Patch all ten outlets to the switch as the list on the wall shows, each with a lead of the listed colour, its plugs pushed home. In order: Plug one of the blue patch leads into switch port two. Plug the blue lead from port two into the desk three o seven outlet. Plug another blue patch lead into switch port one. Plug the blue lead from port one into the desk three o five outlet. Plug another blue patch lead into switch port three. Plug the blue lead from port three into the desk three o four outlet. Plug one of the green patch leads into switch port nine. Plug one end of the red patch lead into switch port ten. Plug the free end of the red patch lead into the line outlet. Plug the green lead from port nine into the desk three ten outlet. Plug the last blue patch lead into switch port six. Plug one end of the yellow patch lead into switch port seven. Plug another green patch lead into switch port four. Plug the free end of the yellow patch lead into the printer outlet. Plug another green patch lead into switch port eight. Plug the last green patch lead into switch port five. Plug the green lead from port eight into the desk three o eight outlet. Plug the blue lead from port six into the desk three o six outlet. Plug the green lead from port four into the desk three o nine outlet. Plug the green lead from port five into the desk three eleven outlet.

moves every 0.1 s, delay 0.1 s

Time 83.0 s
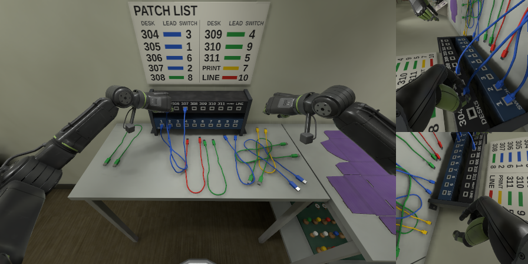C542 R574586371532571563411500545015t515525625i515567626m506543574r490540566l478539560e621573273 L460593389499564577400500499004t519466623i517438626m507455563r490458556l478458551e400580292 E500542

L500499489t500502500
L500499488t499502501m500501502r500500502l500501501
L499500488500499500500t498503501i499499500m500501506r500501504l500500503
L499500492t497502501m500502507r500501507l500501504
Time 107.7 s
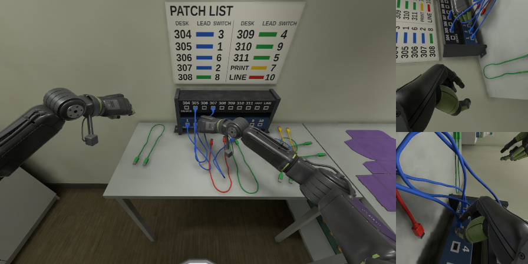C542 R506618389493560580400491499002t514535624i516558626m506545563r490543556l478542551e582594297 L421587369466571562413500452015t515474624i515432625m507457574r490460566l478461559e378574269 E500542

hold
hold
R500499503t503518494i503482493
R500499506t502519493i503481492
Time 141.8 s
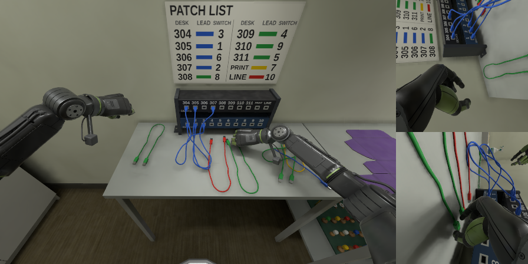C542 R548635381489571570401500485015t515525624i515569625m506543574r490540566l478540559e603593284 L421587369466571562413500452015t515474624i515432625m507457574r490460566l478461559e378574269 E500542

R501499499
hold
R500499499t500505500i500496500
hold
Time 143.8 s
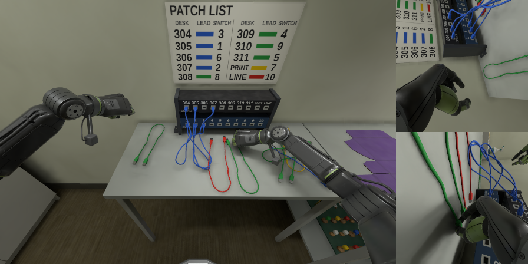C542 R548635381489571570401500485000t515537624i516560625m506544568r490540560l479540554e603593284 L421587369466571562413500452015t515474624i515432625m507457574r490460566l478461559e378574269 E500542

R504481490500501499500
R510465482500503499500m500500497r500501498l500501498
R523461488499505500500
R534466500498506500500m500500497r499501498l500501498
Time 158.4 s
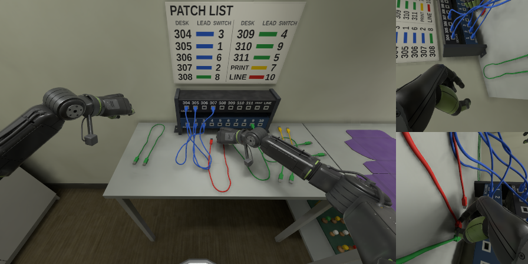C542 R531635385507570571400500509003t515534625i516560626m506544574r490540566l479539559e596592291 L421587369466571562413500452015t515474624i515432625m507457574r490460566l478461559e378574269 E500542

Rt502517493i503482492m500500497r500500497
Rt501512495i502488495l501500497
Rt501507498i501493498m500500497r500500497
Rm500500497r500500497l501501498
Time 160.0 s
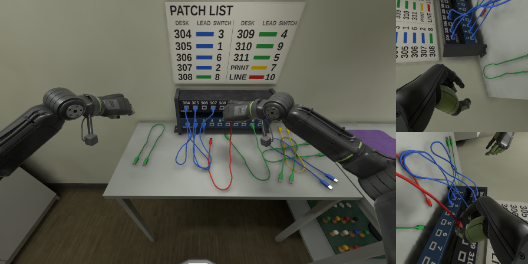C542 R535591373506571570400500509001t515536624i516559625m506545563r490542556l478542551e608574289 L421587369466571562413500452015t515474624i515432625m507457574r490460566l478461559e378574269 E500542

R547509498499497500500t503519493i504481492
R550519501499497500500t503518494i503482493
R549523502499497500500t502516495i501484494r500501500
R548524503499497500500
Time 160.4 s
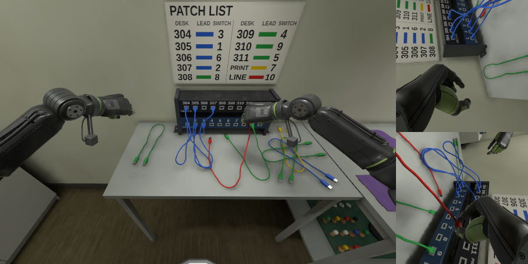C542 R556599374503572569400500504001t515536624i518559625m506545563r489543556l478542551e616576279 L421587369466571562413500452015t515474624i515432625m507457574r490460566l479461559e378574269 E500542

R546524503499497500500
R544523504499497500500
R536523508
R522522515500498500500
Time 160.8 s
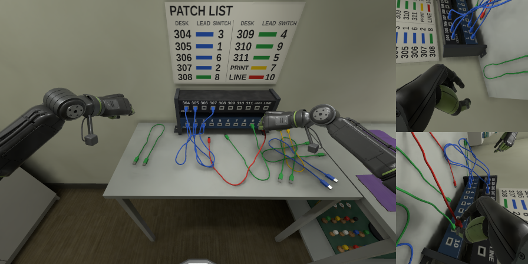C542 R575609377500573568400499501001t515536624i516559625m506545563r490543556l478542551e618579275 L421587369466571562413500452015t515474624i515432625m507457574r490460566l478461559e378574269 E500542

R509520520
R502517522
R499511517500500499500t503518493i503482493
R499504507
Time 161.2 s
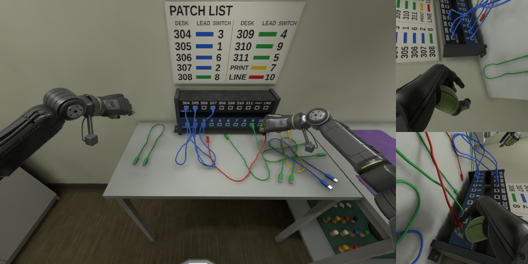C542 R577617385499573568400499499001t515536624i516559625m506545563r490543556l478542551e611583282 L421587369466571562413500452015t515474624i515432625m507457574r490460566l478461559e378574269 E500542

Rt502516494i503483494
hold
hold
R501498503500498500500t501514495i503484494
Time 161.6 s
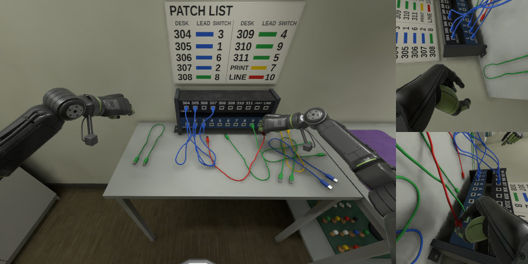C542 R577618386499573568400500499001t516536624i516559626m506545563r490543556l478542551e611583283 L421587369466570562413500452015t515474624i515432625m507457574r490460566l478461559e378574269 E500542

R501498507500497500500
R500497507500498500500
R500498505t501513495i502485494
R500499503
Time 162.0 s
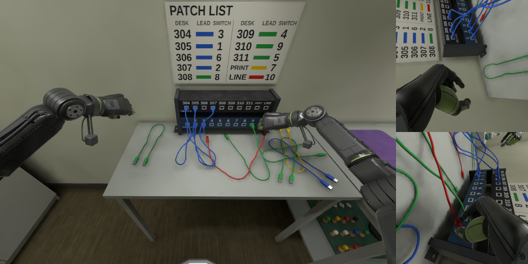C542 R577617389497573568400500496002t516535624i516559625m506545563r490543556l478542551e608582286 L421587369466571562413500452015t515474624i515432625m507457574r490460566l478461559e378574269 E500542

R500498503
R500498502i502486495
hold
hold
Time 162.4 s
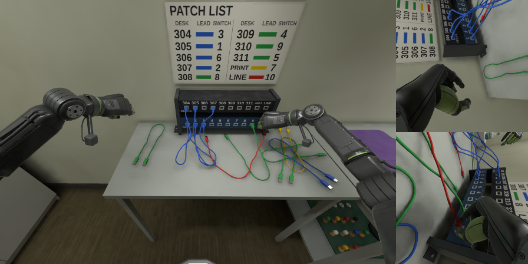C542 R577617390497573568400500496002t516536624i516559625m506545563r490543556l478542551e607582287 L421587369466571562413500452015t515474624i515432625m507457574r490460566l478461559e378574269 E500542

Rt501516495i502483494
Rt501519493i503480492
Rt502523491i504476490
R500499501t503529487i506470485
R500499504t504533484i507467482
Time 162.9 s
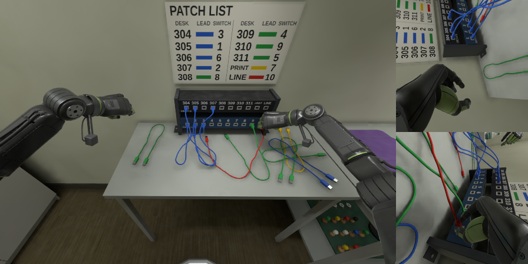C542 R577617390497573568400500496001t516536624i517559625m506545563r490543556l478542551e606582287 L421587369466571562413500452015t515474624i515432625m507457574r490460566l478461559e378574269 E500542

R500499505i505466481
R501499504
R501499503
R501500503t502532484
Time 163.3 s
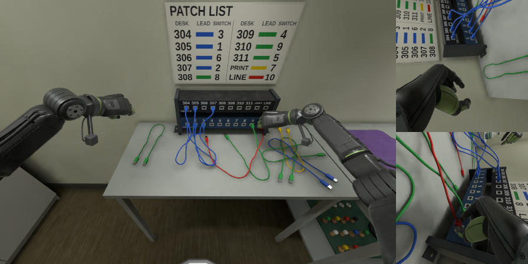C542 R577617392497573568400500496000t517537624i517559625m506545563r490543556l478542551e605582289 L421587369466570562413500452015t515474624i515432625m507457574r490460566l478461559e378574270 E500542

hold
hold
hold
hold
hold
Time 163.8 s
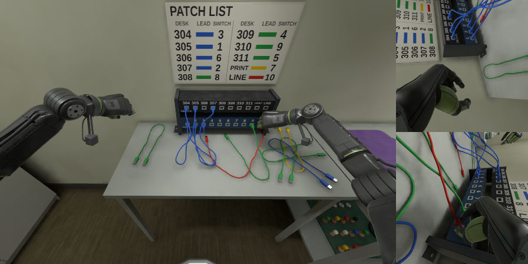C542 R577617392497573568400500496000t517537624i517559625m506545563r490543556l478542551e605582290 L421587369466571562413500452015t515474624i515432625m507457574r490460566l478461559e378574270 E500542

R500499500t501529486i505469484
R500500498501500500500t500514495i502485494
Rt500499500i500501500
R500500498t501497500i500503500e502498498
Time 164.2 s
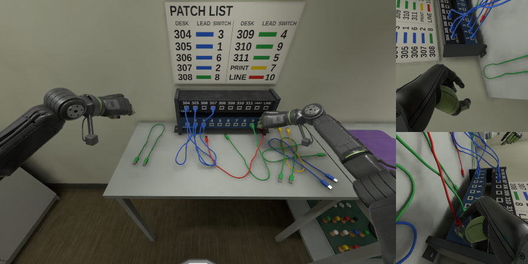C542 R577617391497573568400500496002t517536624i516560626m506545563r490543556l478542551e605582288 L421587369466571562413500452015t515474624i515432625m507457574r490460566l478461559e378574269 E500542

R500501494503501500500t501497500i500503500e508501492
R499502489506502500500t500498500
R499503486508502500500t500499500
R499502487508501501500t499498500m500500502r500499502l500499501
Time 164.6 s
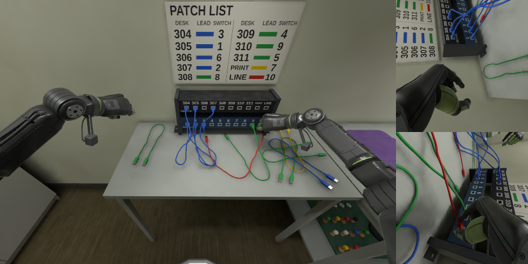C542 R577618388499567574400500498006t517533624i516563626m506545563r490543556l478542551e611584281 L421587369466571562413500452015t515474624i515432625m507457574r490460566l479461559e378574269 E500542

R499500492i499500500m500498504r500498503l500498504
R500499497501500500500t498498501m500498508r500498507l501497504
Rm500499504r500500504l501498505
Rm500500502r500500503l501500503
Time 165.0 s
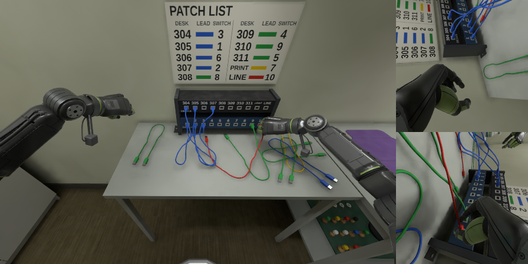C542 R577619386499565576400500498007t516531625i516563626m506543569r490542562l478539556e613585279 L421587369466571562413500452015t515474624i515432625m507457574r490460566l478461559e378574269 E500542

Rt499506500i500494500m500500505r500499505l501500505
hold
Rt500506500i501494500
Rt500506500i501494500
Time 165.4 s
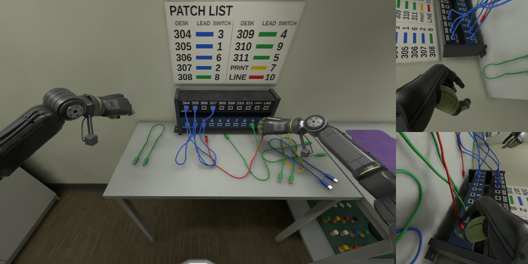C542 R577619386499565576400500498000t515536625i516558626m506543574r490540566l479539560e613585279 L421587369466571562413500452015t515474624i515432625m507457574r490460566l478461559e378574269 E500542

Rt500505500i501494500
Rt500506499i500499499
R500499499t501515495i502483494m500500499r500500499l500500499
Rt503529487i505470486m500500497r500500497l500500497
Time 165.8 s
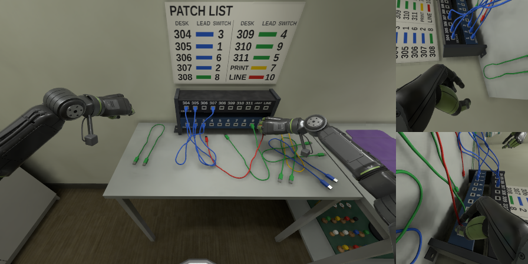C542 R577619386499565576400500498000t515540625i516557626m506543574r490540566l479539560e613585279 L421587369466571562413500452015t515474624i515432625m507457574r490460566l478461559e378574269 E500542

Rt505538479i509459477l501500497
Rt505538478m500500497r500500497
Rt505539478i508460476m500500497r500500497l501501497
Rt505538477i508462475m500500497
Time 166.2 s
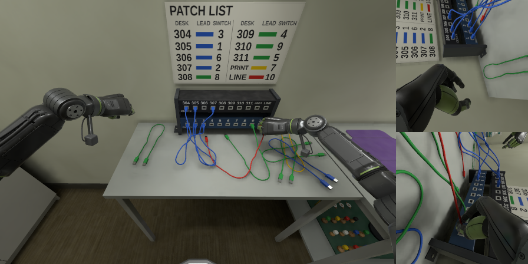C542 R577619386499565576400500498000t516543624i517550625m506543569r490540562l479540556e612585278 L421587369466571562413500452015t515474624i515432625m507457574r490460566l478461559e378574269 E500542

Rt504531484i507470482m500500497r500500497
Rt502523489i504476488m500500497r500500497l500500498
Rt502518493i503482492m500500497l500500498
Rm500500497r500501497l500500498
Rm500500497l500501498
R499496499m500501498r500501498
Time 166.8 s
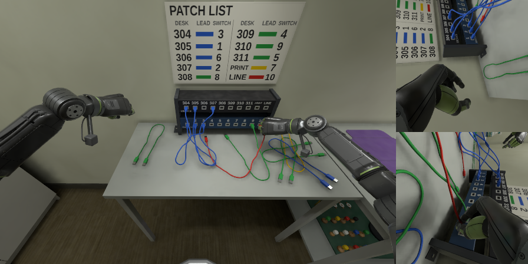C542 R577619386499565576400500499000t516543624i517550625m506543565r490541558l479540553e612585278 L421587369466571562413500452015t515474624i515432625m507457574r490460566l478461559e378574269 E500542

Rr500501498
Rm500502499r500501499l500501499
hold
Rr499502499
hold
Rt501516493i503484493m500499501r500501500
Rt500505497i501495497m500499505r500499504l501498502
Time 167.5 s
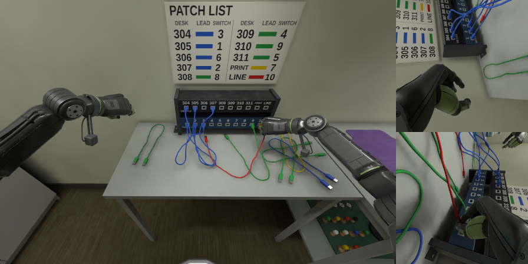C542 R577619386499565576400500499000t516543624i517550625m506545563r490543556l478542551e612585278 L421587369466571562413500452015t515474624i515432625m507457574r490460566l478461559e378574269 E500542

Rt499494500i499506500m500499508r500498507l501497505
Rt499490501i499511501m500501508r500498508l501498508
Rt498490501i498512501m500500504
R500499498t498492501m500500502r500499503
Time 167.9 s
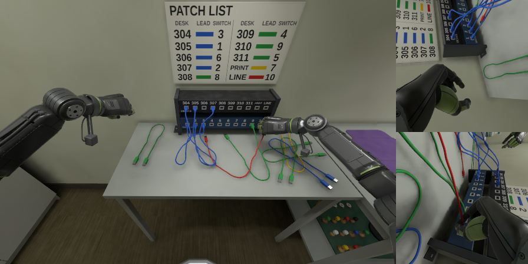C542 R577618386499564577400500498000t516537624i516557625m506545571r490541563l479539557e613585279 L421587369466571562413500452015t515474624i515432625m507457574r490460566l478461559e378574269 E500542

Rt499497500i499503500m500500502r500500502
Rm500500502
R500500499t500501500i500499500r500500501
Rm500499501
hold
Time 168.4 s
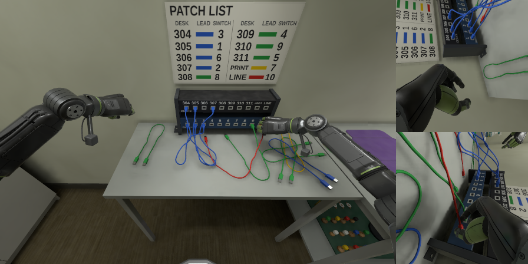C542 R577618386499565576400500498005t515533625i515562626m506544573r490540566l479539559e613585279 L421587369466571562413500452015t515474624i515432625m507457574r490460566l478461559e378574269 E500542

R500497500m500499501
hold
hold
hold
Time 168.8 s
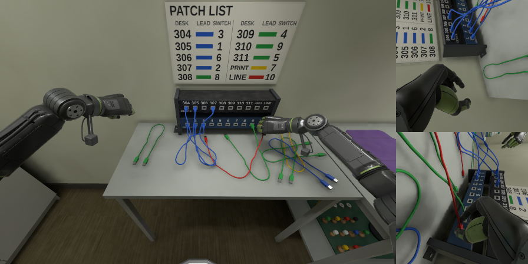C542 R577618386499565576400500498004t515533625i515561626m506543574r490540566l479539559e612585279 L421587369466571562413500452015t515474624i515432625m507457574r490460566l479461559e378574269 E500542

hold
hold
R500500499
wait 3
Rt500506500i501495500
hold
Rt500506500i501494500
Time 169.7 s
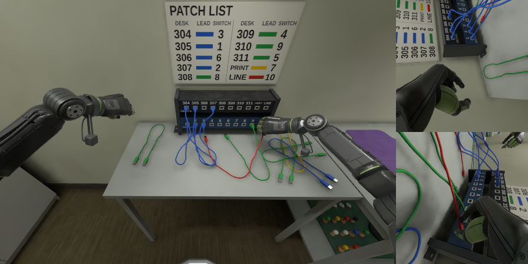C542 R577618386499565576400500498001t515535625i516559626m506543574r490540566l479539559e612585279 L421587369466571562413500452015t515474624i515432625m507457574r490460566l478461559e378574269 E500542

Rt500504500i500499500
Rt501512495i502488495m500500499r500500499l500500499
Rt502521491i503479491m500500497r500500497l500500497
Rt503526488i505474488
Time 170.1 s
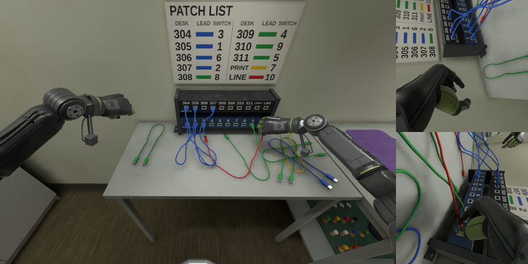C542 R577618386499565576400500498000t515540624i516556625m506544573r490540565l479539558e612585279 L421587369466571562413500452015t515474624i515432625m507457574r490460566l478461559e378574269 E500542

Ri505474489m500500497r500500497
Rt503526489i505474488m500500497r500500497l501501498
Rt503527488m500500497l501501498
Rt503528487i505473486m500500497r500500497l501501498
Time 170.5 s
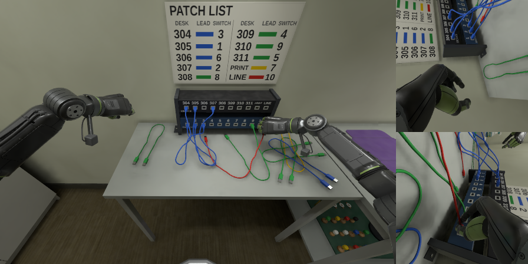C542 R577618386499565576400500498000t515540624i516555625m506544570r490540562l479540556e612585279 L421587369466571562413500452015t515474624i515432625m507457574r490460566l478461559e378574269 E500542

Rt503528487m500500497r500500497l500500498
Rt503529486i505472485m500500497l500500498
Rt504529486i505471485m500500497r500501497l500500498
R499498500t504530485i505470484m500500497l500501498
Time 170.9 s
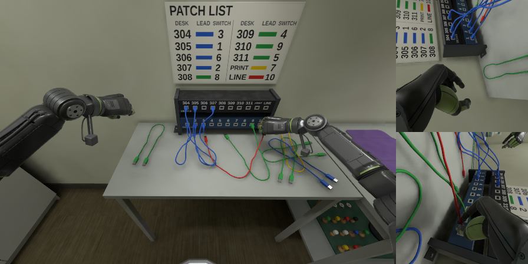C542 R577618386499565576400500498000t515541624i517554625m506544566r490540559l479540553e612585279 L421587369466571562413500452015t515474624i515432625m507457574r490460566l478461559e378574269 E500542

R500498503i505470483
R500498506t504533482i506468481m500501498r500501499
R501497508t503535480i507465478l500501499
R500496509t502534479i507466477r499501499
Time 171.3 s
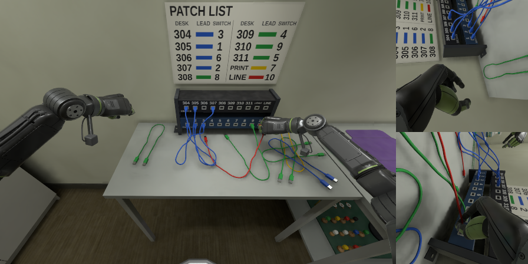C542 R577619387498565576400500498000t519545623i517552624m506544563r490542557l478541551e611585281 L421587369466570562413500452015t515474624i515432625m507457574r490460566l478461559e378574270 E500542

R501495510t502534479r499501499
R501495511
R502494511r500501500
R501493510
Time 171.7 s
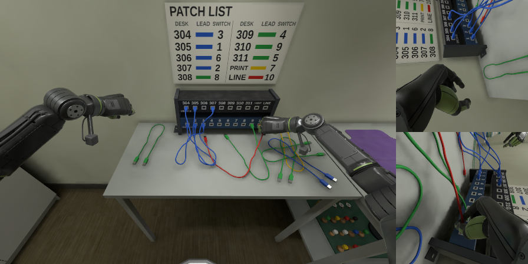C542 R577620389498566575400500498000t521545623i517552625m506545563r490542556l478542551e609586283 L421587369466571562413500452015t515474624i515432625m507457574r490460566l478461559e378574270 E500542

R501491507
hold
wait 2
R501490507
R501490508
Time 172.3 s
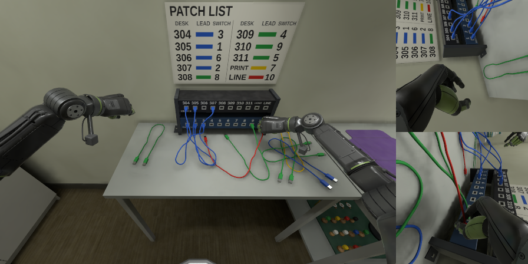C542 R577620390498566575400500497000t521545623i517552625m506545563r490543556l478542551e609586283 L421587369466570562413500452015t515474624i515432625m507457574r490460566l478461559e378574270 E500542

R501490509
hold
R501490509
hold
R501490509
R501490510
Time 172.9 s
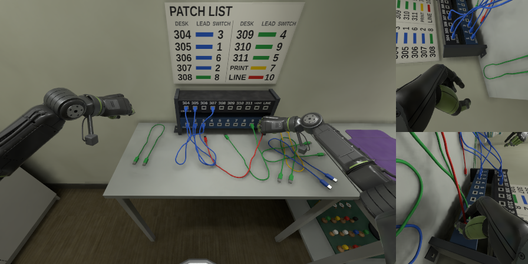C542 R577621390498566575400500497000t521545623i517552624m506545563r490543556l478542551e608586284 L421587369466570562413500452015t515474624i515432625m507457574r490460566l478461559e378574270 E500542

hold
hold
hold
hold
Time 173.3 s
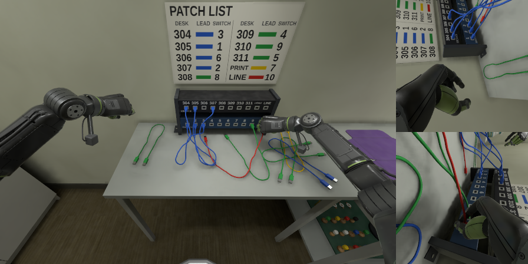C542 R577621391498566575400500497000t523546622i517552624m506545563r490543556l478542551e608586284 L421587369466571562413500452015t515474624i515432625m507457574r490460566l478461559e378574269 E500542

hold
R500494498501501500500t498528483i507468480l500499501
R501491497t495512493i503484491m500499505r500498503l501498502
R501491496501501501500t492491501i500504499m500499509r500499505l501499505
